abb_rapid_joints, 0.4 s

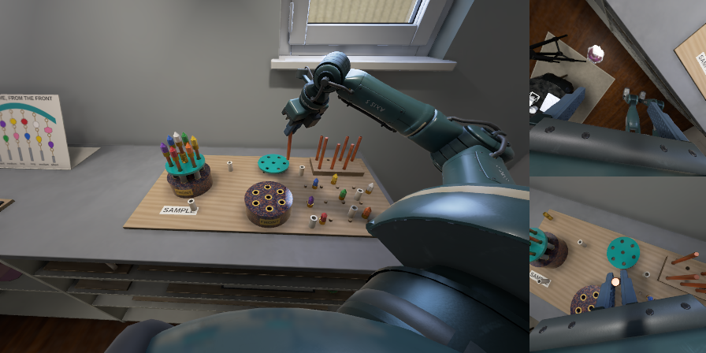R joints 66 74 -47 108 -106 83 29, 507 -387 230, 53 1 -85, 2 -100 0, 11. L joints -33 131 38 86 123 -90 21, 467 368 296, 0 0 -100, 0 -100 0, 110. Torso joints 402. Base. Head -32 40. Camera 102 -44 489, 65 -40 -65, -52 -85 0
T_ROB_R: MoveAbsJ [66.3,73.5,-47.1,108.2,-106.0,83.0,28.9], vmax, fine, tool0;
T_ROB_R: g_MoveTo 11.3;
T_ROB_L: MoveAbsJ [-33.5,130.5,38.3,86.0,122.9,-89.9,20.5], vmax, fine, tool0;
T_ROB_L: g_MoveTo 110.0;
Set_torso [402.0];
Set_base [0.0,0.0,0.0];
Set_head [-31.6,40.3];

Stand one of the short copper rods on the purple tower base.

T_ROB_R: MoveAbsJ [67.1,66.8,-52.4,119.9,-111.2,84.9,41.8], vmax, fine, tool0;
T_ROB_R: g_MoveTo 0.2;
T_ROB_L: MoveAbsJ [-33.4,130.5,38.4,86.0,122.9,-90.0,20.5], vmax, fine, tool0;
